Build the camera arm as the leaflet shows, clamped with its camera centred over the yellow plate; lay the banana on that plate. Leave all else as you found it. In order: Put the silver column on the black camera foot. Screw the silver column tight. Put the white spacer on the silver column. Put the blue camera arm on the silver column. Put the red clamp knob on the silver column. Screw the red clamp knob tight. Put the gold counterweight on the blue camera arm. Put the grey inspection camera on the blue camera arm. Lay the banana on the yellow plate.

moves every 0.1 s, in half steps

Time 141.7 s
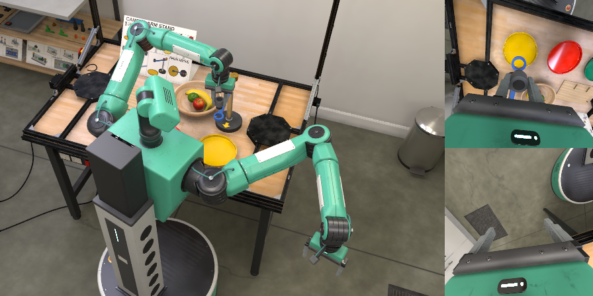C548 R594850434500600499417500555110e593800526 L507823596501600500404501526036e427777644

L494526478
L496526485
L497520492
L496510498
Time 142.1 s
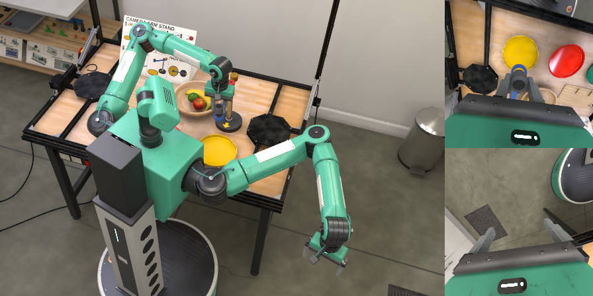C548 R594850434500600499417500555110e593800526 L507829593501600500404501526036e429779644

hold
hold
hold
L498506499
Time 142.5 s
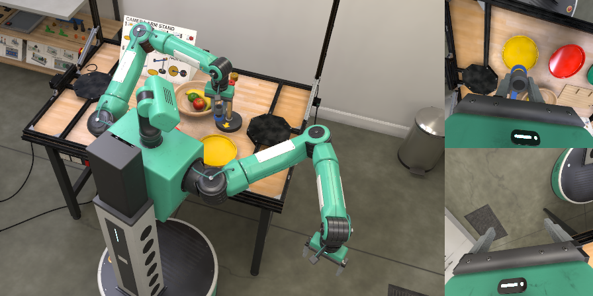C548 R594850434500600499417500555110e593800526 L507830593501600500404501526036e429780645

L498510499
L498508499
L496500498500500500500
L496498498
